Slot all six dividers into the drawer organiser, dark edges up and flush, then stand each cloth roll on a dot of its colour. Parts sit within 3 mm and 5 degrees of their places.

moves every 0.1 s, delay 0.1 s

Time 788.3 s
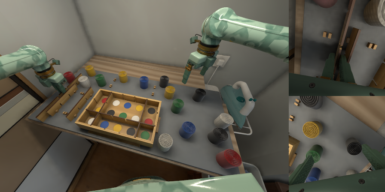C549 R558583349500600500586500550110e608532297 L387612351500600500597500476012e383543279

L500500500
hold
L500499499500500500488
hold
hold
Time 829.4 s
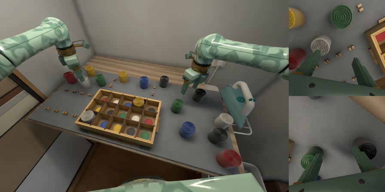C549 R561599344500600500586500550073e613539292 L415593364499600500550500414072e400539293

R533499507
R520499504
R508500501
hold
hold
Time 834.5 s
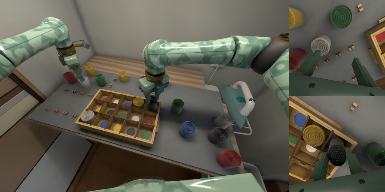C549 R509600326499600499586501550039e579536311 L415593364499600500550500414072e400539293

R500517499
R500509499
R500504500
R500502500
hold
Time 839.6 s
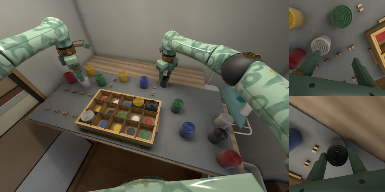C549 R530607375500600501587499550045e567546313 L415593364499600500550500414072e400539293

hold
hold
hold
R499490499500500500495
R497478497
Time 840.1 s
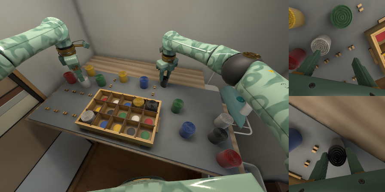C549 R530605375501600501586499550040e568545313 L415593364499600500550500414072e400539293

R489467491
R479464484
R469469477
R463477472
R460486470499500501500
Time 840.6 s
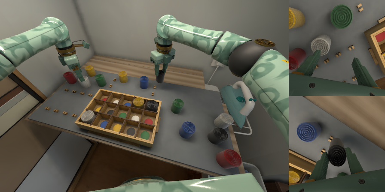C549 R518590366501600501587499550039e568536313 L415593364499600500550500414072e400539293

R458491470e484488501
R457496469499500500500
R457497469
R458499469
R458499469
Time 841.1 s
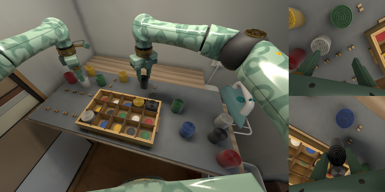C549 R497588351500600501587499550039e560533314 L415593364499600500550500414072e400539293

R459499469
R459499469
R458500469
R458500470
R458499470500500501500
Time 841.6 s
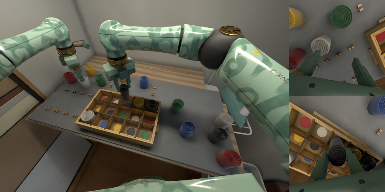C549 R472588333500600500587499550039e540530311 L415593364499600500550500414072e400539293

R460499470
R468499476
R477499483
R489499491
R497500497
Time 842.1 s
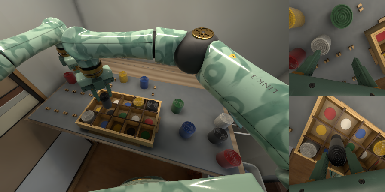C549 R456588323500600501587500550039e527530306 L415593364499600500550500414072e400539293

hold
hold
R501507500500500499500
R501515501501500498500
R501522501
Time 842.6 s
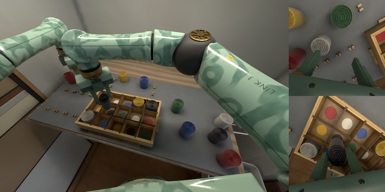C549 R456591323501600501587499550039e526532306 L415593364499600500550500414072e400539293

R501526500
R500526500
R500524499
R500518499
R500510500
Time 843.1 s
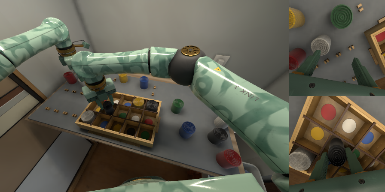C549 R457604323501600501587498550039e525540306 L415593364499600500550500414072e400539293

R500504500
R501501499
R501500499
hold
hold
hold
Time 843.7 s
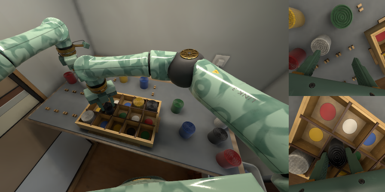C549 R457606323501600501587498550039e525541306 L415593364499600500550500414072e400539293

R500500499500500500524
hold
hold
R500499500
R501493500
R504482499
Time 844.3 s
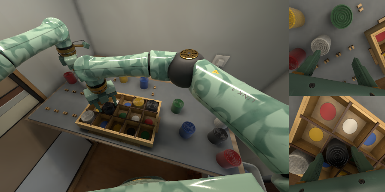C549 R457605323501600501587498550063e525540306 L415593364499600500550500414072e400539293

R515475497
R533474494500500500503
R547480493500500500505
R554487492499500500500
R556493491498500500508
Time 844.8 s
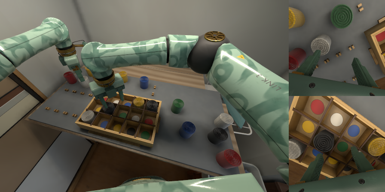C549 R472594321500600502587499550063e546531312 L415593364499600500550500414072e400539293

R556496491
R556498491499500499509
R556500491499500499500
R550500492
R540500493
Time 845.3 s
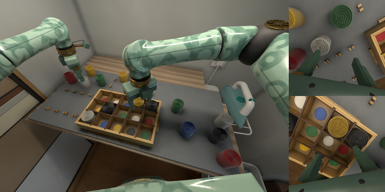C549 R501593316499600501587500550072e575528311 L415593364499600500550500414072e400539293

R525500495
R511500498
hold
hold
R500500499
